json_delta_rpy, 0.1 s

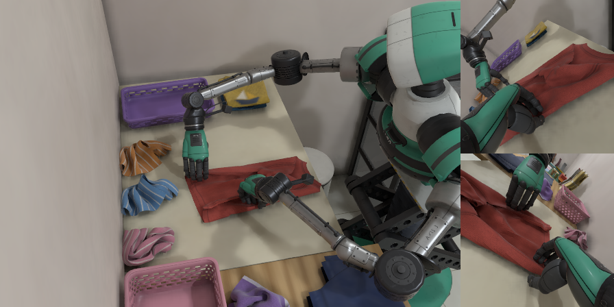R 641 -163 779, -1 1 -100, 10 100 1, 32, tips 15 23 125, 21 70 125, 4 71 125, -13 71 122, -28 74 110. L 501 -8 778, 1 -6 -100, -16 99 -6, 6, tips 15 -37 124, 21 -57 125, 4 -58 125, -12 -59 121, -28 -61 109. Base. Camera 746 785 1772, -14 -71 -69, -98 20 0

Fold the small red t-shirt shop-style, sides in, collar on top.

{"right": {"grip": 0.33}, "left": {"position": {"x": -0.4, "y": 0.0, "z": -1.0}}}
